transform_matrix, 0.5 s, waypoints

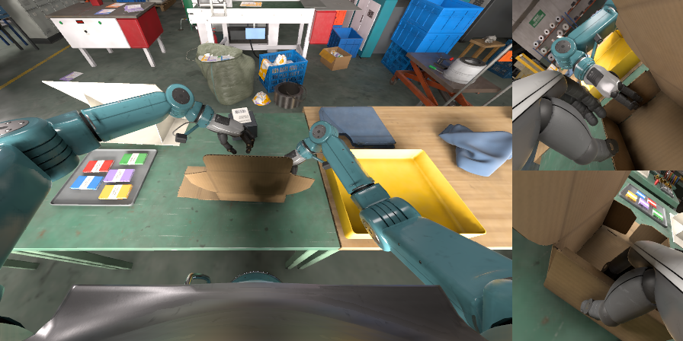R 463 -98 838, -21 0 -98, 0 100 0, 4, tips 16 36 124, 21 56 125, 4 55 122. L 514 52 960, -1 -25 -97, 2 97 -25, 32, tips 15 -24 124, 21 -71 125, 4 -70 125. Base. Head 0 54. Camera 131 0 1378, 58 0 -81, 0 -100 0
right matrix: -0.978 -0.003 -0.209 0.463 -0.003 1.000 -0.003 -0.098 0.209 -0.002 -0.978 0.838; gripper: 0.004; thumb: 0.016 0.036 0.124; index: 0.021 0.056 0.125; middle: 0.004 0.055 0.122
left matrix: -1.000 0.023 -0.011 0.514 0.025 0.967 -0.253 0.052 0.005 -0.254 -0.967 0.960; gripper: 0.032; thumb: 0.015 -0.024 0.124; index: 0.021 -0.071 0.125; middle: 0.004 -0.070 0.125
base: 0.000 0.000 0.000
head: 0.002 0.950

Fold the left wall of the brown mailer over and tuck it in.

right matrix: -0.978 -0.002 -0.207 0.464 -0.002 1.000 -0.003 -0.098 0.207 -0.002 -0.978 0.835; gripper: 0.000; thumb: 0.014 0.048 0.120; index: 0.021 0.048 0.122; middle: 0.004 0.052 0.121
left matrix: -0.999 0.036 -0.009 0.519 0.037 0.974 -0.222 -0.049 0.000 -0.222 -0.975 0.918; gripper: 0.031; thumb: 0.015 -0.024 0.125; index: 0.021 -0.070 0.125
head: -0.001 0.949
